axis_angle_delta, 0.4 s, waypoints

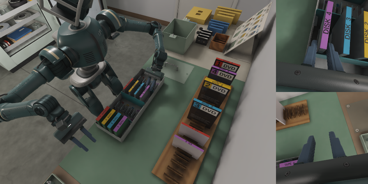R 482 -418 293, 71 0 -71, 0 -100 0, 31. L 440 65 91, 2 -71 -70, -100 -3 0, 22. Base. Camera 795 -466 892, -39 47 -79, 82 57 -7

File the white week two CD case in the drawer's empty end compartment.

right position: 0.0 0.0 0.0
left position: 1.8 4.4 5.4; rotation: 0.00 -0.01 1.00 6.3
base: 0.0 0.0 0.0
